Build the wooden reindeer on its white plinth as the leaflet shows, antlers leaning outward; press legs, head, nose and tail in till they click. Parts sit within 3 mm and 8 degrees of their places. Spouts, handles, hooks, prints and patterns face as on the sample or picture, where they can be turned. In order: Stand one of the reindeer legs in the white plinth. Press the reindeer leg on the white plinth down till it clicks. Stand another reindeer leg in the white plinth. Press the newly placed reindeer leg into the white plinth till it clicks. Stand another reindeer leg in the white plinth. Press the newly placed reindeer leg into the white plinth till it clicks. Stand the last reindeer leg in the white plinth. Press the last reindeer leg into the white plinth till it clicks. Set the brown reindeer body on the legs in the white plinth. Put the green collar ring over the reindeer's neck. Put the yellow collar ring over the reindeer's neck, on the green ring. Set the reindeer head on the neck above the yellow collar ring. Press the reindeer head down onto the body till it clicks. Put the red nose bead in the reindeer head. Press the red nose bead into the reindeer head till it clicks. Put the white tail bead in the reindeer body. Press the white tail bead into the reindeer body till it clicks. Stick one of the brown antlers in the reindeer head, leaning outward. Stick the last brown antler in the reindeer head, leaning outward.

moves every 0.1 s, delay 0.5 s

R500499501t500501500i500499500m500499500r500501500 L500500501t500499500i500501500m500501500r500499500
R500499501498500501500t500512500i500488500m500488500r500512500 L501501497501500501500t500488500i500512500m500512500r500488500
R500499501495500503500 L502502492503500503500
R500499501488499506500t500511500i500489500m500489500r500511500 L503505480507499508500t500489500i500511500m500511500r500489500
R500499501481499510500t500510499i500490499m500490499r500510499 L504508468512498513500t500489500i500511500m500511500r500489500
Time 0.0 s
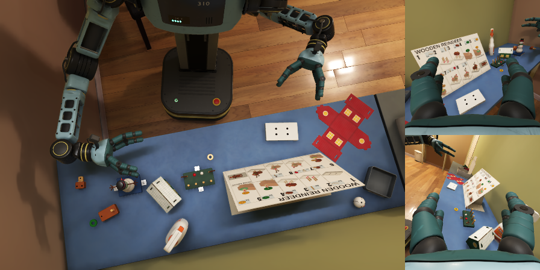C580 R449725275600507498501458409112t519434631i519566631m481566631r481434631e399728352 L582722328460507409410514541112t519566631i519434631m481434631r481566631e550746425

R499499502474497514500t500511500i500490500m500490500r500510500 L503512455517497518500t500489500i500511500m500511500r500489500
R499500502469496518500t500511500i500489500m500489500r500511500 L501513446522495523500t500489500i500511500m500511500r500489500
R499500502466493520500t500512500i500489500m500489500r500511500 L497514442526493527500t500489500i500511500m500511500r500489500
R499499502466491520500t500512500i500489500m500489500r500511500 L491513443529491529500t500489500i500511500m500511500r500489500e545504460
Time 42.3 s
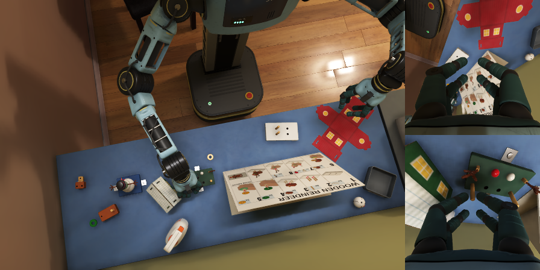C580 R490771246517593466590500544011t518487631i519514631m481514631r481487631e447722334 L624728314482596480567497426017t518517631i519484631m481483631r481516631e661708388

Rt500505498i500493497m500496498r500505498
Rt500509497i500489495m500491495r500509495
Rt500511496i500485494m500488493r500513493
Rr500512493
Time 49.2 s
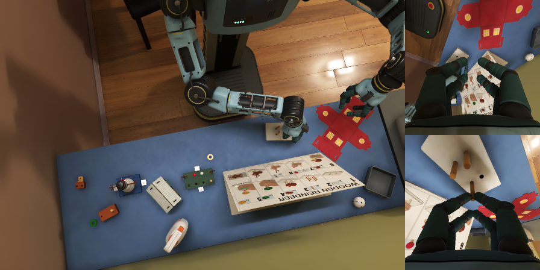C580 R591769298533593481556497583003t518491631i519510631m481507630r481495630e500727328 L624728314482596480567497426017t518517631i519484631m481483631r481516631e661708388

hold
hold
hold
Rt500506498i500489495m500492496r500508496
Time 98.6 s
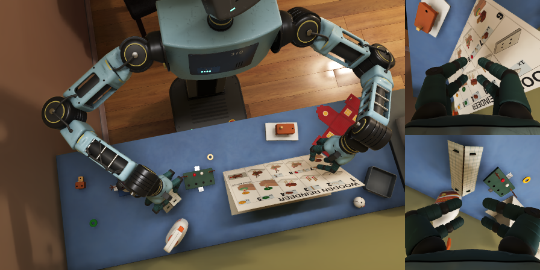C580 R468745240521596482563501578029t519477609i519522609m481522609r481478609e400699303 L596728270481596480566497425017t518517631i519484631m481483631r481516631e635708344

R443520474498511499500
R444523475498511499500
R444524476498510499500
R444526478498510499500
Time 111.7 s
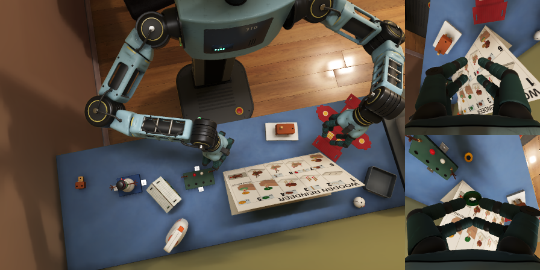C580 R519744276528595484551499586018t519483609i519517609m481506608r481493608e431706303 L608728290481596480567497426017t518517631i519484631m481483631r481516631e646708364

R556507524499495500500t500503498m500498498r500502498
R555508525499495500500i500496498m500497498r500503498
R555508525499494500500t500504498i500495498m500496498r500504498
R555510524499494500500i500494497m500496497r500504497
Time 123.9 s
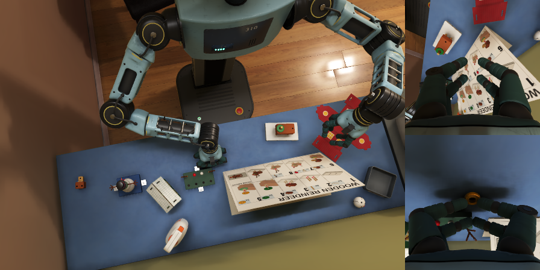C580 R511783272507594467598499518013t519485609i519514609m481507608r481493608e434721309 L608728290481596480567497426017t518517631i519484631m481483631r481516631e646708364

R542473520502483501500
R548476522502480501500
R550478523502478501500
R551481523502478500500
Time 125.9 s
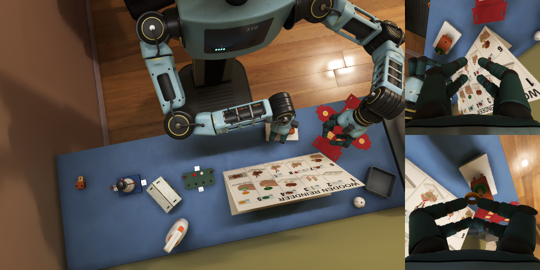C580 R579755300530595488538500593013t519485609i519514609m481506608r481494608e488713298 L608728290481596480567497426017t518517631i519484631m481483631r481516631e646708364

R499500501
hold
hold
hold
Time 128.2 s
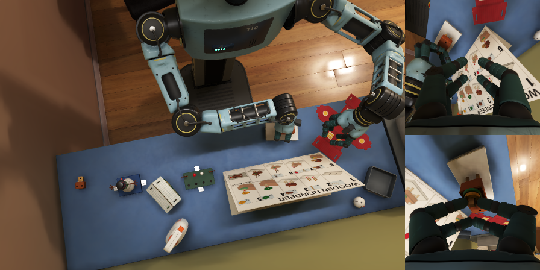C580 R582765302530594487532503595013t519486610i519514609m481506608r481493608e489716300 L608728290481596480567497426017t518517631i519484631m481483631r481516631e646708364

Rt500501499i500498499m500499500r500501500
R499499500t500499500i500500499m500499500r500499500
Rt500498500i500502500m500502500r500498500
R499498500t500495500i500505500m500505500r500496500
R499497501t500494500i500507500m500512500r500489500
R499495501t500496499i500504500m500511500r500489500
R499489501m500509500
R499483501
R499477501t500501500r500498500
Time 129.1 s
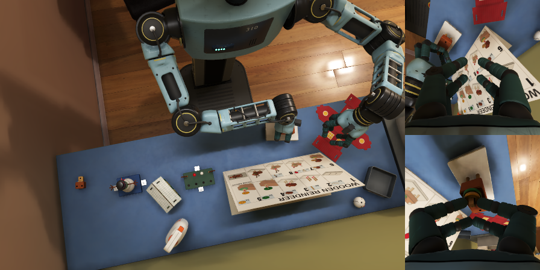C580 R582765302530594487532503595015t519484610i519515609m481507609r481492609e489716300 L608728290481596480567497426017t518517631i519484631m481483631r481516631e646708364

R499475501
R499478501
R499483501
R499490501
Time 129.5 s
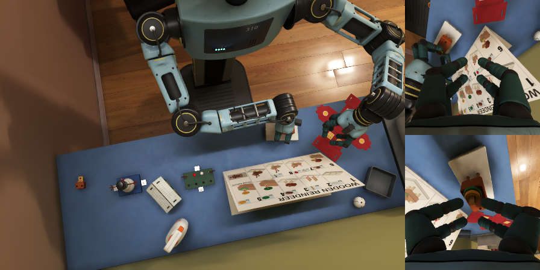C580 R582763301530594487532503595024t519480609i519520609m481518609r481482609e489715300 L608728290481596480567497426017t518517631i519484631m481483631r481516631e646708364

hold
hold
hold
hold
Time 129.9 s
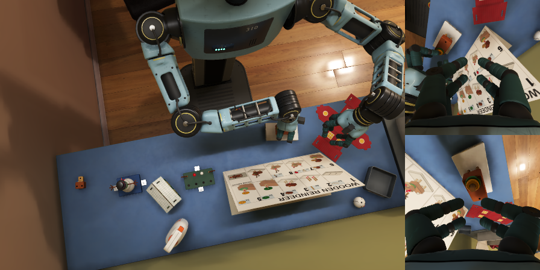C580 R582756302531594487532503595023t519480609i519520609m481520609r481481609e490712299 L608728290481596480567497426017t518517631i519484631m481483631r481516631e646708364

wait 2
Rt500498503i500502503m500502503r500498503
Rt500488513i500511513m500511513r500488513
Rt500474521i500528521m500528522r500472522
Rt500464519i500539519m500539520r500461520
Rt500465510i500535511m500535511r500465511
Rt500478502i500521503m500521503r500479503
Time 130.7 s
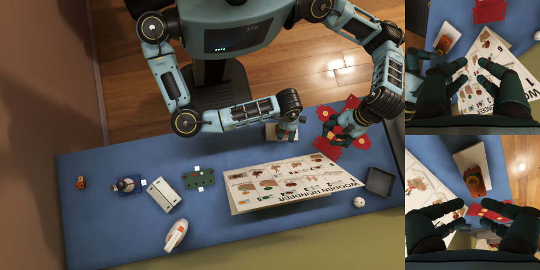C580 R582753302530594487532503595023t519480609i519520609m481520609r481480609e490711299 L608728290481596480567497426017t518517631i519484631m481483631r481516631e646708364

Rt500490499i500511499m500511499r500488499
Rr500495499
Ri500503500
R496498499500501500500t500511500i500488500m500488500r500512500 L500499499
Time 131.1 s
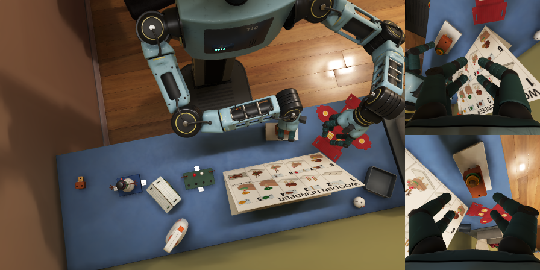C580 R582753302530594487532503595083t519450631i519549631m481549631r481451631e490711299 L608728290481596480567497426017t518517631i519484631m481483631r481516631e646708364

R491497496t500512500m500488500e493496496 L502499495
R481494491500503500500t500511500m500489500r500512500 L505498488
R470492486501505500500t500510499i500490499m500490499r500510499 L509498479
R458489481501506500500t500511500i500489500m500489500r500511500 L512498473e495496480
R449487477501507501500t500511500i500488500m500489500r500511500 L514498470e494493478
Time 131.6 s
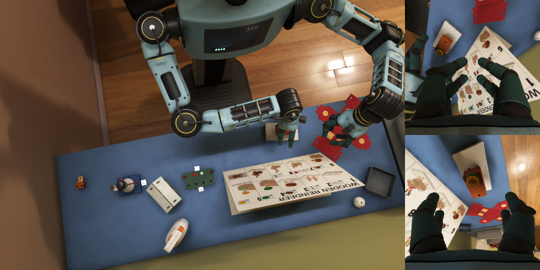C580 R582753302530594487532503595112t519434631i519565631m481565631r481435631e490711299 L608728290481596480567497426017t518517631i519484631m481483631r481516631e646708364

R442485475501508501500t500512500i500488500m500488500r500512500 L512498473e494494480
R438485476501509502500t500511500i500488500m500489500r500511500 L510498479
R437485478501509501500t500510500i500490500m500489500r500511500 L506498487
R436486479502509502500t500503500i500494500m500494500r500506500
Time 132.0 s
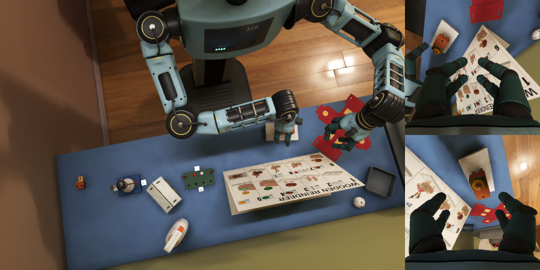C580 R577752299530594486535503594088t519448631i519552631m481552631r481448631e485710297 L610727286481596480567498426017t518517631i519484631m481483631r481516631e645709361

R435487481502510501500t500503500i500496500m500496500r500504500
R434488483502510502500t500503499i500495499m500496499r500504499
R433489485501510502500t500507498i500491498m500491498r500509498
R433490486501509502500t500502500i500497500m500496500r500504500
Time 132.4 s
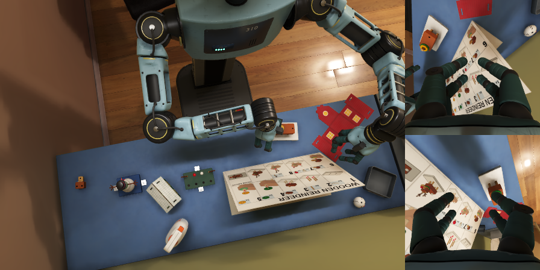C580 R558747291528595485543502590060t519462631i519538631m481539631r481461631e468710294 L615727276481596481567498425017t518517631i519484631m481483631r481516631e642707354

R433491487501509501500t500499500i500502500m500501500r500499500
R433492489501509501500t500497501i500504501
R432493490501510501500
R432494491501510501500
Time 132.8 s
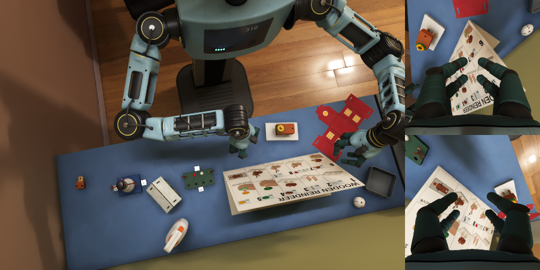C580 R536743284526595483553500585048t519468631i519532631m481533631r481467631e448708296 L616727274481596480567498426017t518517631i519484631m481483631r481516631e642707353

R431495492501510501500
R432496493501510501500
R432497494501510501500
R432498494501510501500
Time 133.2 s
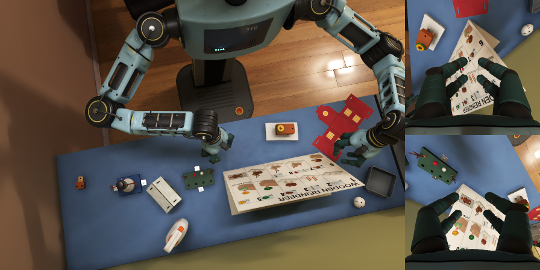C580 R511739279523596481563500577045t519469631i519530631m481530631r481470631e423703308 L615727274481596480567497426017t518517631i519484631m481483631r481516631e642707353

R432500494500510501500
R432502494500510502500
R433503494500511502500
R433504493500511501500
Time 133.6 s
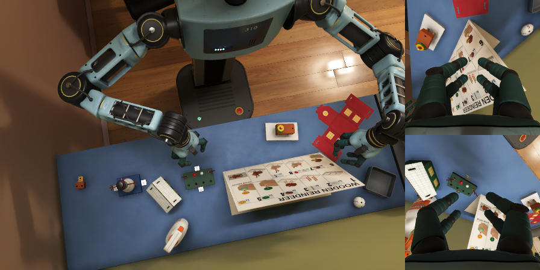C580 R490738276521596480571499570047t519468631i519531631m481531631r481469631e411698320 L615727274481596480567497426017t518517631i519484631m481483631r481516631e642707353

R433506492500511501500e495483532
R433508492500511501500
R434510491500511501500
R435512490500511501500
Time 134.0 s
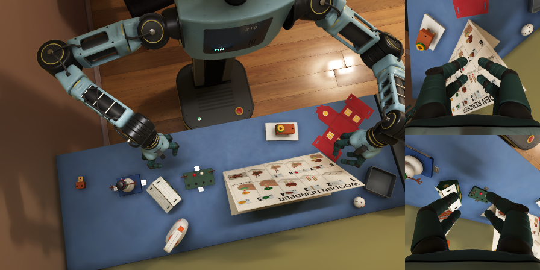C580 R464738274517596478580500560047t519468631i519531631m481531631r481469631e400685342 L615727274481596480567497426017t518517631i519484631m481483631r481516631e642707353

R436514488500512501500
R437517486499512501500
R439520483499512500500
R441523480499512500500
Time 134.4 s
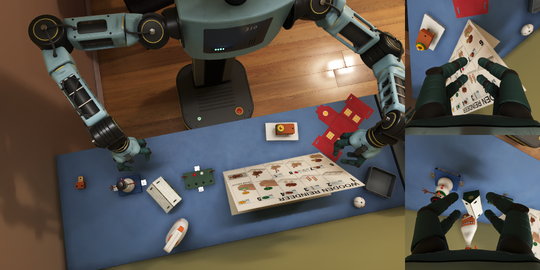C580 R443740271514596477586500551047t519468631i519531631m481531631r481469631e399680351 L615727274481596480567497426017t518517631i519484631m481483631r481516631e642707353

R443525477499512501500
R446528474499513501500
R451531471499512501500
R456534469499512501500
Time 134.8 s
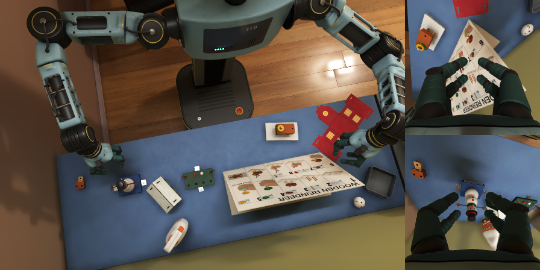C580 R418746266510596475593500537047t519468631i519531631m481531631r481469631e399678354 L615727274481596480567497426017t518517631i519484631m481483631r481516631e642707353

R464534470498510501500
R473532474498509501500
R482527482
R491521489499504501500
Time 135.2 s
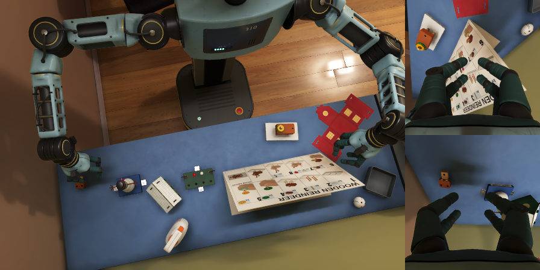C580 R400753259508596473597499525047t519468631i519531631m481531631r481469631e399682349 L615727274482596480567497426017t518517631i519484631m481483631r481516631e642707353

R497513495
hold
hold
hold
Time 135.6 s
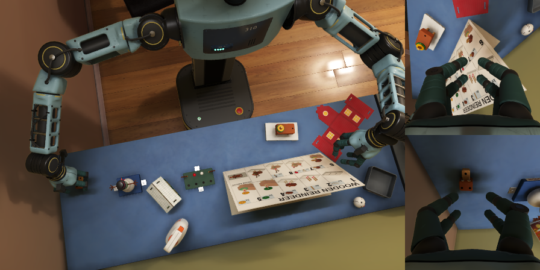C580 R385766248504596471599499512047t519468631i519531631m481531631r481469631e403693335 L615727274482596480567497426017t518517631i519484631m481483631r481516631e642707353

hold
hold
hold
hold
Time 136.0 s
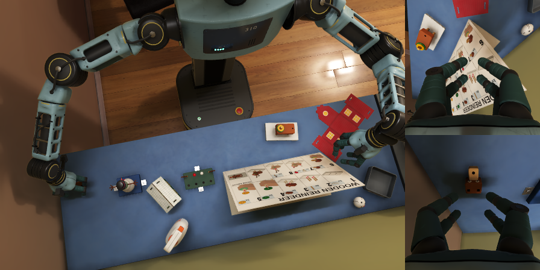C580 R383771246503596471600500509047t519468631i519531631m481531631r481469631e404695332 L615727274482596480567497426017t518517631i519484631m481483631r481516631e642707353

hold
R501499501
R502499501 L501500501
hold
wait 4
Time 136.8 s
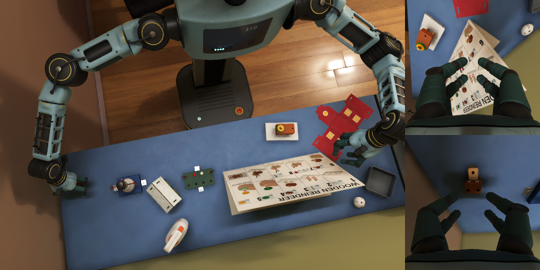C580 R383771246503596471600500509047t519468631i519531631m481531631r481469631e404695332 L615727274482596480567497426017t518517631i519484631m481483631r481516631e642707353

hold
R501501501
R501504501
R501508501500500499500
R500511501
R500513502
R501513502
R501510501
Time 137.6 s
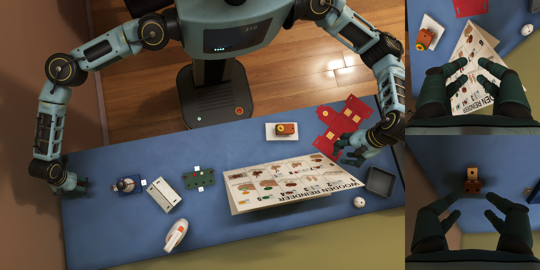C580 R383771246503596471600500509047t519468631i519531631m481531631r481469631e404695332 L615727274482596480567497426017t518517631i519484631m481483631r481516631e642707353

R500506501
hold
hold
R501500501
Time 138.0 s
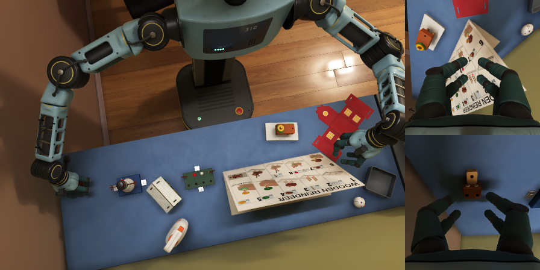C580 R383775246504596471600499509047t519468631i519531631m481531631r481469631e404697331 L615727274482596480567497426017t518517631i519484631m481483631r481516631e642707353

hold
R501499501
hold
hold
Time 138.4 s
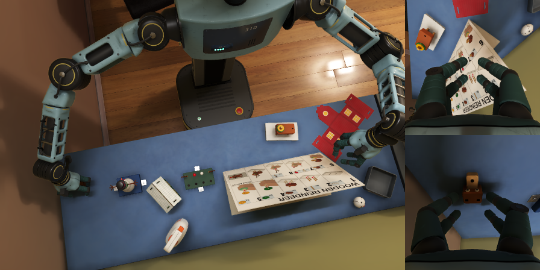C580 R383778246504596471600499509047t519468631i519531631m481531631r481469631e405698330 L615727274482596480567497426017t518517631i519484631m481483631r481516631e642707353

R500500501t500505500i500495500m500496500r500504500
R500501501500500501500
Rt500505500i500495500m500496500r500504500
R501500501t500505500i500495500m500496500r500504500
Rt500505500i500495500m500496500r500504500
Rt500505500i500495500m500496500r500504500
Rt500505500i500495500m500496500r500504500
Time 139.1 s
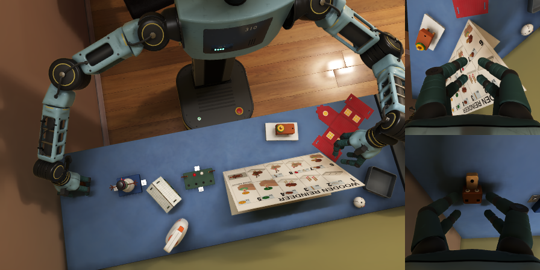C580 R383778246503596471600499509043t519470631i519529631m481530631r481470631e405698330 L615727274482596480567497426017t518517631i519484631m481483631r481516631e642707353

Rt500499500i500499500m500496501r500504501
Rt500499500m500496501r500504501
Rm500496500r500504500
Rm500494500r500506500
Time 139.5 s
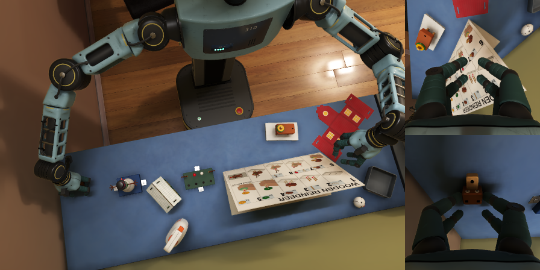C580 R383778246503596471600500509031t519477631i519524631m481525631r481475631e405698330 L615727274482596480567497426017t518517631i519484631m481483631r481516631e642707353

Rm500494500r500506500
Rm500495500r500505500
Rm500495500r500505500
Rm500494500r500506500
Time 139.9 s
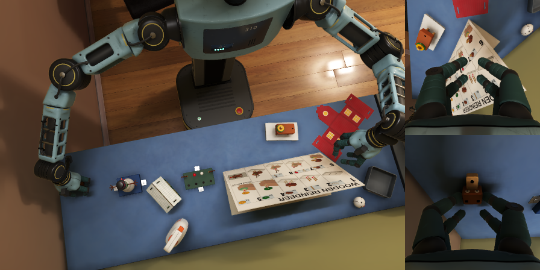C580 R383778246503596471600500509031t519476631i519523632m481521631r481479631e405698330 L615727274482596480567497426017t518517631i519484631m481483631r481516631e642707353

hold
Rm500494500r500505500
Rm500494500r500506500
Rm500494500r500506500
